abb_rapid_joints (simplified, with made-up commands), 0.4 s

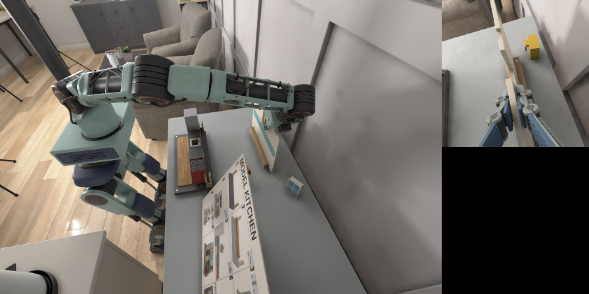R joints 37 69 46 53 -7 78 77, 655 -47 175, -2 60 -80, 100 4 0, 7. Torso joints 399. Base. Camera 429 -610 698, 4 68 -73, 99 -12 -5
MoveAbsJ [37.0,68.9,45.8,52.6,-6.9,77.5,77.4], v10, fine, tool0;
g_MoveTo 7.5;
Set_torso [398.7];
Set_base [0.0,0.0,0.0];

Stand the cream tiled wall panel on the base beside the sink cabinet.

MoveAbsJ [37.5,66.3,46.1,53.4,-5.9,79.0,78.2], v80, fine, tool0;
g_MoveTo 0.0;
